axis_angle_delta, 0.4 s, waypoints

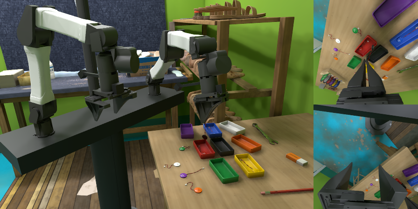R 312 -186 163, 1 1 -100, -1 100 1, 75. L 525 59 110, 27 -13 -95, -7 98 -16, 3. Camera 946 -594 449, -66 67 -34, 73 68 -5

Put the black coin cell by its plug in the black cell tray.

right position: 0.0 0.0 0.0
left position: 2.6 3.9 -0.1; rotation: -0.20 0.10 0.97 25.4; gripper: 0.0
